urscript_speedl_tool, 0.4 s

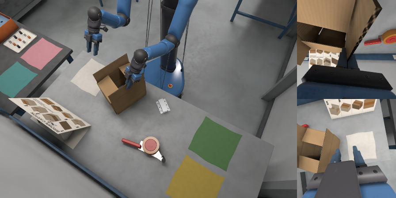R -390 894 756, -28 85 -45, -86 0 52, 40. L -173 976 552, -42 85 -32, 61 0 -79, 7. Base. Camera 1239, -4 90 43, 100 5 0

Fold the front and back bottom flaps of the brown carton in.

speedl(in_tool([0.000, 0.000, 0.000, 0.00, 0.00, 0.00]), a=5) # right
rq_move(145) # right
speedl(in_tool([0.048, -0.009, -0.028, -0.29, 0.00, -0.47]), a=5) # left
rq_move(255) # left
set_base([0.000, 0.000, 0.000])
